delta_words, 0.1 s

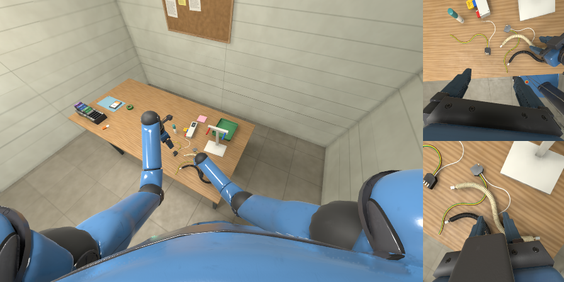R -72 887 447, -8 91 40, 98 0 21, 41. L -265 669 472, 0 98 18, 71 13 -70, 94. Camera 1746, 0 82 57, 100 0 0

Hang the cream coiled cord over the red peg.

R down 14 away 4 L right 0
